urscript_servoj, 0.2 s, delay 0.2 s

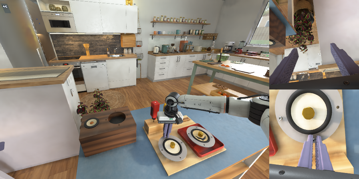R joints 76 71 -91 93 -96 76 -127, 440 -436 61, 0 0 -100, 50 87 0, 7. L joints 130 70 -124 128 -116 49 -125, 536 245 307, 74 -20 -64, 26 97 0, 80. Torso joints 399. Base. Camera 149 -46 598, 77 -45 -45, -50 -87 0
servoj([1.3205, 1.2477, -1.5846, 1.6281, -1.6678, 1.3228, -2.2244]) # right
rq_move(241) # right
servoj([2.2650, 1.2142, -2.1625, 2.2268, -2.0237, 0.8638, -2.1862]) # left
rq_move(96) # left
set_torso([0.399])
set_base([0.000, 0.000, 0.0000])

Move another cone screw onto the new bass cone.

servoj([1.3159, 1.2460, -1.5858, 1.6261, -1.6697, 1.3164, -2.2247]) # right
rq_move(215) # right
set_base([0.000, 0.000, 0.0002])
